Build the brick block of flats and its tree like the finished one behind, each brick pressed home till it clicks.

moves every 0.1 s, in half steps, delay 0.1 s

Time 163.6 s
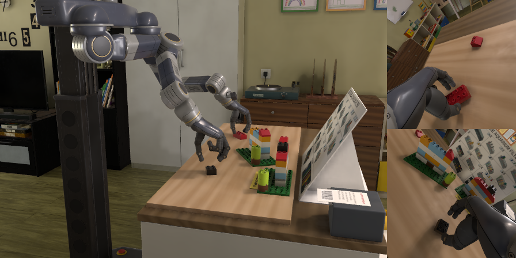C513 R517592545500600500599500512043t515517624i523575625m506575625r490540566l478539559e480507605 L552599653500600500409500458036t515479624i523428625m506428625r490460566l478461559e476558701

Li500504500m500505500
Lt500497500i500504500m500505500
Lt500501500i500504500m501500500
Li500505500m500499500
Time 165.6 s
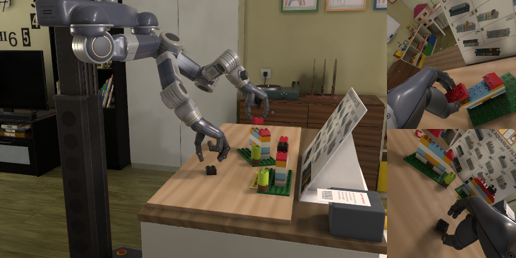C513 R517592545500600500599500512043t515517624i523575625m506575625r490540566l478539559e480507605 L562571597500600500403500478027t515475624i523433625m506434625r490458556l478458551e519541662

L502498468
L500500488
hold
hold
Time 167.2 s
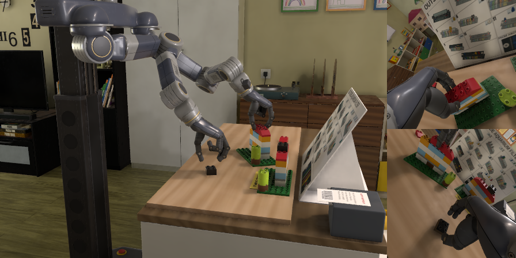C513 R517592545500600500599500512043t515517624i523575625m506575625r490540566l478539559e480507605 L564577590499600502402500482027t515476624i523434625m506434625r490457556l478458551e518543659

L497510501t501481495i499507499m500509497
L497516501t502468489i498514496m500515494r500501501
L497520501t504459482i498519494m500520491e499502502
L499526502i498519493m499520491
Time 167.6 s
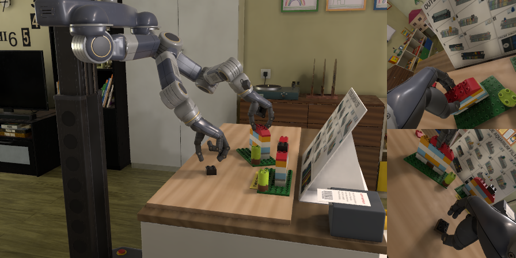C513 R517592545500600500599500512043t515517624i523575625m506575625r490540566l478539559e480507605 L563578590500600502402500482025t515474624i523434625m507434625r490458556l478458551e518543659

L500530500t504459481i498520493m498521491r500499500
L500530500t505459481
L499532502r500499499
hold
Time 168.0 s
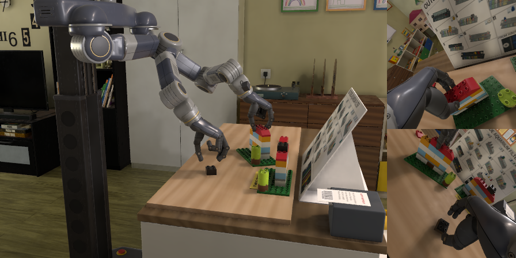C513 R517591545500600500599500512043t515517624i523575625m506575625r490540566l478539559e480507605 L564579590501600501402501482025t514475624i523435625m505435624r490457556l478458551e518544659

hold
L499516502t502478493i499510497m501510496
L497504501502500504500t500499500i500500501m500501500
L497502501t500501500i500499500m499499500
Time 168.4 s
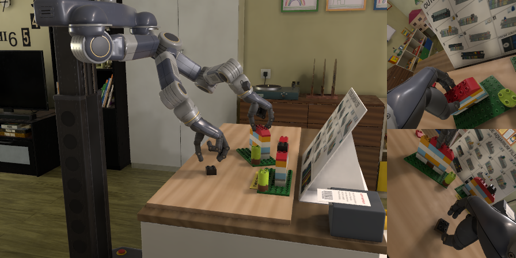C513 R517592545500600500599500512043t515517624i523575625m506575625r490540566l478539559e480507605 L564579590499600502402499482028t514477624i523434625m505435624r490457556l478458551e518543659

L497500501t500502500i500497500m499497500
L494492501t500502500i500496500m500496500
L496480502t500505500i500492500m500492500r500501502l500501501
L501466506500502500500t501504500m501493500r500504504l500500503
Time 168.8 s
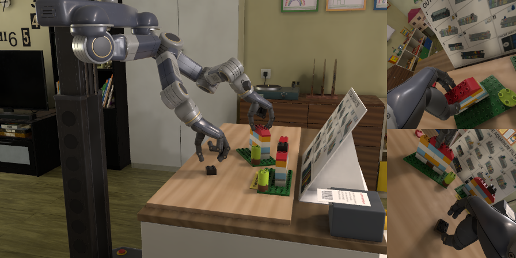C513 R517592545500600500599500512043t515517624i523575625m506575625r490540566l478539559e480507605 L564576591499600502402499482039t514481624i523428625m505428624r490458557l478459552e519543659

L508460513500506500500r500501505l500502505
L523468534500514500500m501498501r500501503l500501503e505482539
L537484557500522500500i500499501m501499501r500500502l501502504
L549506572498528499500t500500501r500500502
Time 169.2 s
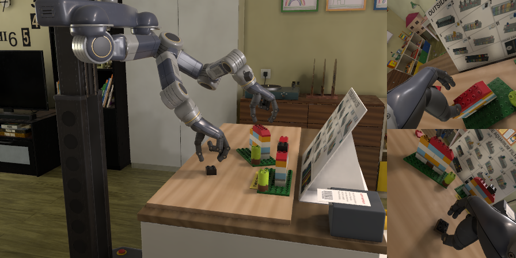C513 R517592545500600500599500512043t515517624i523575625m506575625r490540566l478539559e480507605 L570571600499600503400499495043t515483624i523425626m506425625r490459562l478461557e519540667

L554526578497530501500r500500502l501501503
L556542582497530501500r500500502e465514573
L555548581498530499500r500500502e465510565
L554548578498530499500r500500502e466508552
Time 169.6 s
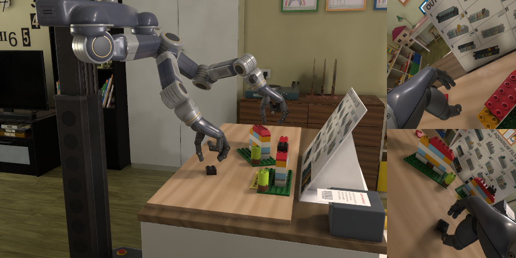C513 R517592545500600500599500512043t515517624i523575625m506575625r490540566l478539559e480507605 L581579615499600502401499515043t515483625i523424626m506424625r490459564l479461559e512543682

L552548577498530499500e472506539
L550546573498530499500r500500501e480502530
L546542568498526499500e490500520
L534530551499520497500e495500508
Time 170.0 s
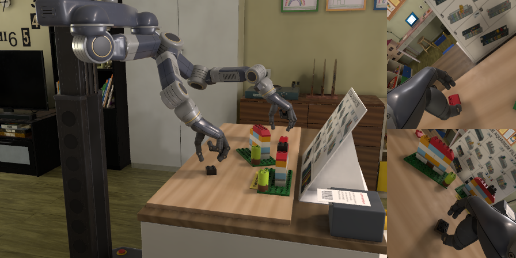C513 R517592545500600500599500512043t515517624i523575625m506575625r490540566l478539559e480507605 L594591633499600500407499537043t515483625i523425626m506424625r490459565l479461559e508543689

L521518530499512497500e499498502
L507506512
L501500503500502500500
hold
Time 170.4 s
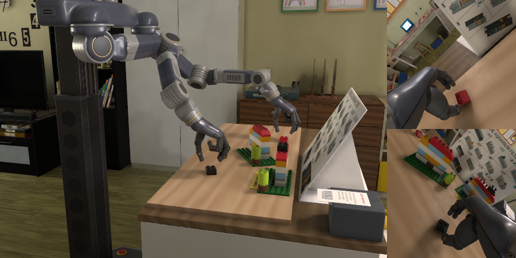C513 R517592545500600500599500512043t515517624i523575625m506575625r490540566l478539559e480507605 L596592636500600500409500541043t515483625i523425626m506424625r490459565l479461559e507543690

hold
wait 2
L495498497
hold
hold
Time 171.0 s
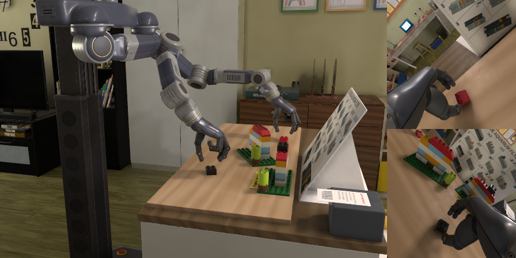C513 R517592545500600500599500512043t515517624i523575625m506575625r490540566l478539559e480507605 L596592636500600500409500541043t515483625i523425626m506424625r490459565l479461559e507543690

hold
L497518498501500498500
L497538498t500495500i500506500m500504500
L497540498t500494500i500507500m500505500
L498530499t500494500i500507500m500505500
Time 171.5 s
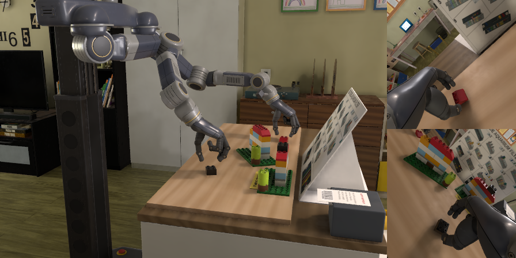C513 R517592545500600500599500512043t515517624i523575625m506575625r490540566l478539559e480507605 L596599635500600500409500541036t515479625i523429626m506428625r490459565l479461559e506546688

L497516498t500495500i500507500m500505500
Lt500495500i500507500m500505500
Lt500500499i500502500m500505500
Lt500496499i500505498m500501499
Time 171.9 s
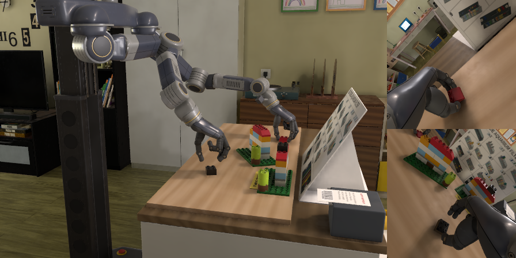C513 R517592545500600500599500512043t515517624i523575625m506575625r490540566l478539559e480507605 L596601635500600500409500541029t515477625i524433627m506433626r490459565l479461559e506546688

Lt501490498i499508498m500503499r500500499l500499499
Lt501484497i499509498m500505498r500500497l500500497
L497492501t502482496i499510498m500506498l501500497
L497484498500504500500i499510497r500500497l501499497
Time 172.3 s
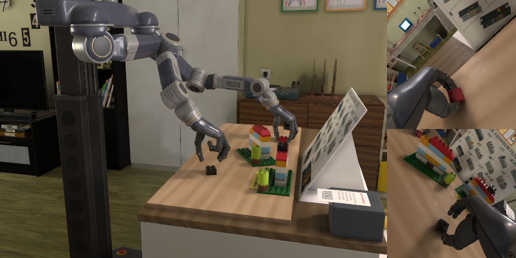C513 R517592545500600500599500512043t515517624i523575625m506575625r490540566l478539559e480507605 L596601635500600500409500541027t515476625i524434626m506433625r491459563l479461557e506546688

L493476493500512500500r499500497l501499498
L488472490500520500500t502484496l500500498
L485474486498528499500r500500497l500500498
L482478484498534499500e506488506
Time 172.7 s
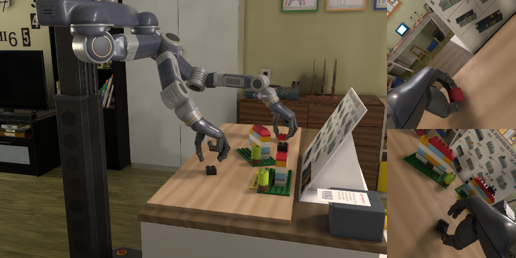C513 R517592545500600500599500512043t515517624i523575625m506575625r490540566l478539559e480507605 L594596633500600500416500554027t515476625i524434626m507433625r490460560l479460554e506545689

L480482482500538500500r500499497l500499498e509486504
L479484481500538500500e510488499
L480482480500538500500
L480482480500538500500r500499499l500499499
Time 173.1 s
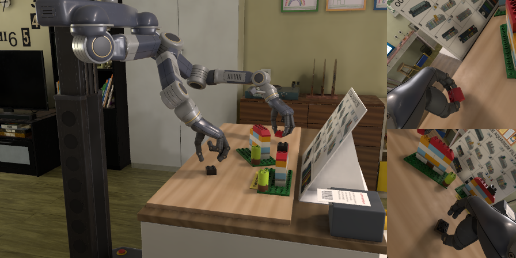C513 R517592545500600500599500512043t515517624i523575625m506575625r490540566l478539559e480507605 L590592630501600500434500575027t515475625i524434626m507433625r490459557l479459552e508542690

L479484481500536500500
L479482481500536500500
L480482480500538500500t503484496r499499499
L480482480500538500500
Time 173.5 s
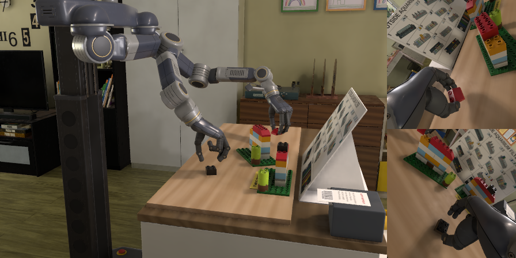C513 R517592545500600500599500512043t515517624i523575625m506575625r490540566l478539559e480507605 L586589626501600500458500591027t515475625i524434626m507433625r490458556l478458551e510541688

L479484481500538500500
L480484482500536500500
L480482482500536500500
L479482481500538500500e522480481
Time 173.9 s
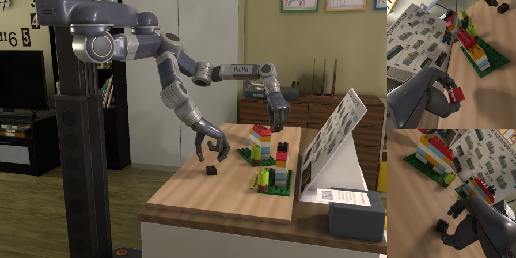C513 R517592545500600500599500512043t515517624i523575625m506575625r490540566l478539559e480507605 L583586623501600500481500598027t515475625i524434626m507433625r489457556l478458551e514538684

L480482480500538500500e523478479
L479484481500536500500e522480476
L479484481499536502500
L479482481499538502500
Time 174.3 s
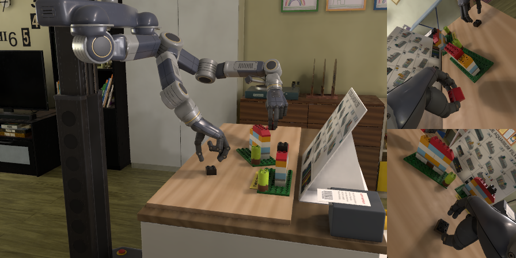C513 R517592545500600500599500512043t515517624i523575625m506575625r490540566l478539559e480507605 L578583619501600500510500600027t515475625i524434626m507433625r489457556l478458551e518534680

L479482481500538500500
L479482481501536498500
L479484481500536500500
L480484480500538500500
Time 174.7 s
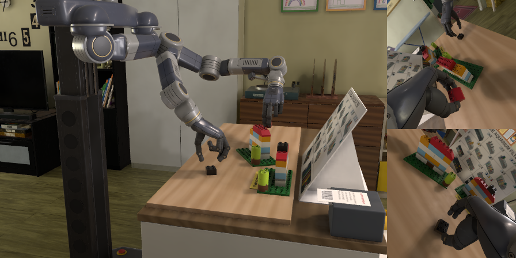C513 R517592545500600500599500512043t515517624i523575625m506575625r490540566l478539559e480507605 L574579615501600499538500593027t515475625i524434626m507433625r489457556l478458551e522531674

L480484480500538500500
L479482481500536500500
L479482481500536500500
L479484481502536501500e515472462
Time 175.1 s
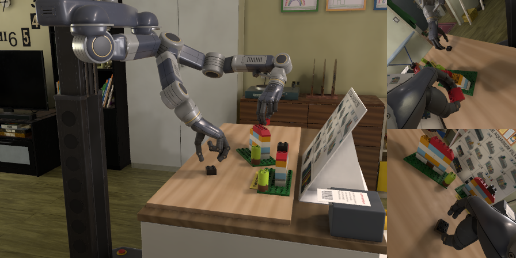C513 R517592545500600500599500512043t515517624i523575625m506575625r490540566l478539559e480507605 L571576611500600499562501578027t515475625i524434626m507433625r489457556l478458551e525527667

L479484481502536501500
L479484481500538500500
L479484481500538500500
L479486481500536500500
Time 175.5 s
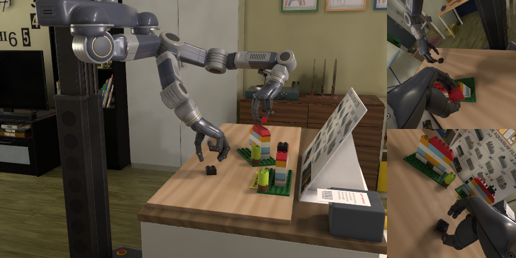C513 R517592545500600500599500512043t515517624i523575625m506575625r490540566l478539559e480507605 L566572607500600499584501555027t515475625i524434626m507433625r489457556l478458551e527522659

L479488481500536500500
L478490483500536500500
L479492484500534500500
L483496486500530500500
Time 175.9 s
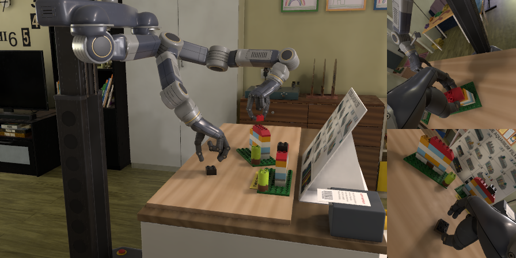C513 R517592545500600500599500512043t515517624i523575625m506575625r490540566l478539559e480507605 L562570603499600499595501530027t515475625i524434626m507433625r489457556l478458551e528520651

L488500490501520498500
L490502493501512498500
L494502498
hold
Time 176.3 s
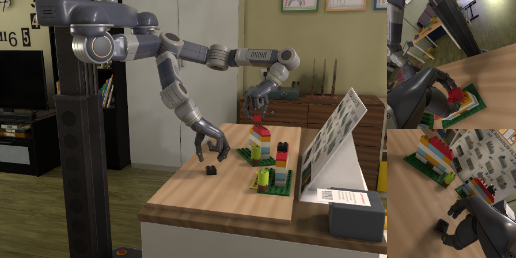C513 R517592545500600500599500512043t515517624i523575625m506575625r490540566l478539559e480507605 L561571601500600500598500519027t515475625i524434626m507433625r489457556l478458551e528519648

hold
hold
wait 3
L494498501
hold
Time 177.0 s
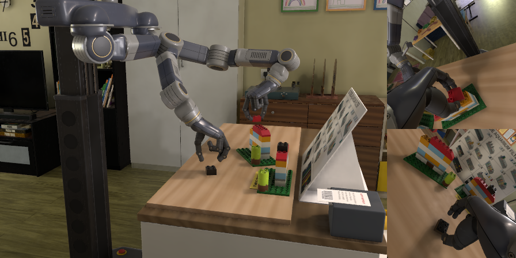C513 R517592545500600500599500512043t515517624i523575625m506575625r490540566l478539559e480507605 L561571602500600500598500520027t515475625i524434626m507433625r489457556l478458551e528519648

hold
hold
L498514499500496500500
L498528499500494500500
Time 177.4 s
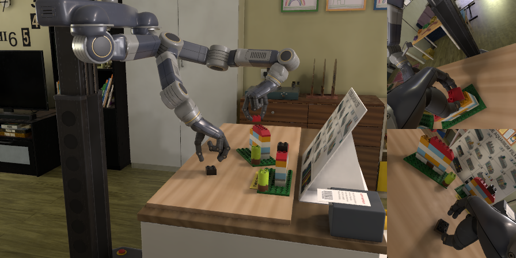C513 R517592545500600500599500512043t515517624i523575625m506575625r490540566l478539559e480507605 L561572602500600500598500521027t515475625i524434626m507433625r489457556l478458551e528520648

L498530499
L497522498
L497516498t504484496i498510497
L496512499
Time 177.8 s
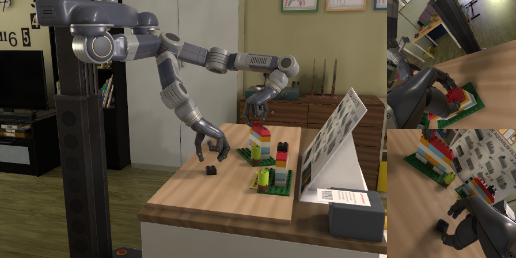C513 R517592545500600500599500512043t515517624i523575625m506575625r490540566l478539559e480507605 L561578601500600500598501522027t516475625i524434626m507433625r489457556l478458551e527522647

hold
L497502501
hold
hold
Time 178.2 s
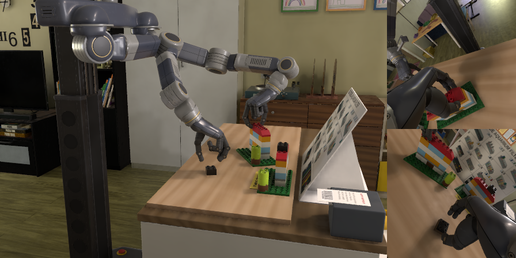C513 R517592545500600500599500512043t515517624i523575625m506575625r490540566l478539559e480507605 L561578601500600500598500522027t516476625i524434626m507434625r489457556l478458551e527522647

L497506501t503479494i498512496m499508497
L497510501t504466487i497519493m499514494r500500501l500500501
L497514501t506457480i497524491m499519491
L497514501i497524491l501500500
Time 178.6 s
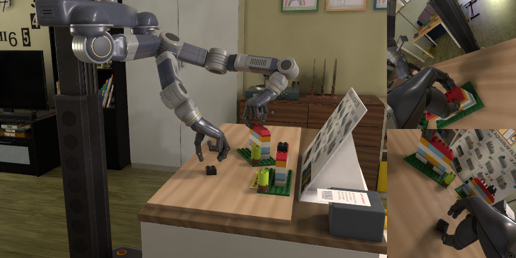C513 R517592545500600500599500512043t515517624i523575625m506575625r490540566l478539559e480507605 L561579601500600500598500522025t516474624i525435626m507434624r490457557l478458552e527523646

L497514501r500499499l501500499
L496518502
hold
L497518501t504458480
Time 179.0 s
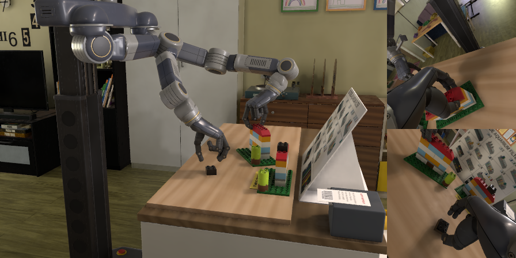C513 R517592545500600500599500512043t515517624i523575625m506575625r490540566l478539559e480507605 L561579601500600499598500522025t516474624i525435626m507434624r490457556l478458551e527523646

hold
hold
R500520500 L497510501t503467488i497518494m499514495
R501540498t500504500i500496500m500497500 L497502501t501488497i499506498m500505498e499494504
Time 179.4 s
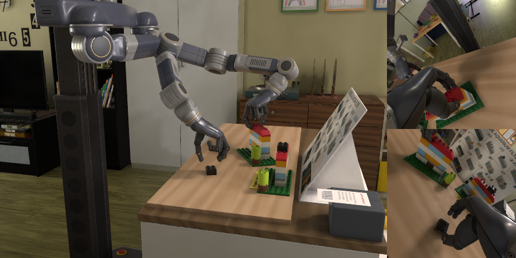C513 R517595545500600500599500512043t515517624i523575625m506575625r490540566l478539559e480509605 L561579601500600500597500522026t515475624i525435626m507434624r490457556l478458551e527523646

R501542498t500505500m500496500 L497502501t500501500i500499500m500499500
R498530499i500496500m500496500 L497500501t500502500i500498500m500498500
R497516501t500504500i500496500m500496500 L496492502t500503500i500497500m500498500
Rt500503500i500496500m500496500 L496484502t500504500i500497500m500497500
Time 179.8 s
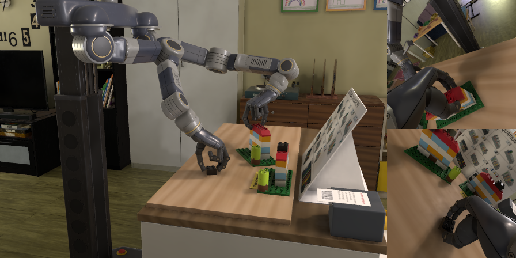C513 R517600545500600500599500512033t515522624i523570625m506570625r490540566l478539559e480514604 L561579601500600500597500522031t516477624i525432626m507431625r490457556l478458551e527522647

Rt500504500i500496500m500496500 L492470505500496500500t500507500i499492500m500491500r500502503l500500503
Rt500504500i500496500m500496500 L488462511500492500500t500505500m499493500r500501503l500501503
Rt500501500i501500500m500501500 L480470527500484500500t500502500m499497500r500502506l501502506
Rt500506498i500498499m500498499r500500499 L469486540500476500500r500500504l500501503
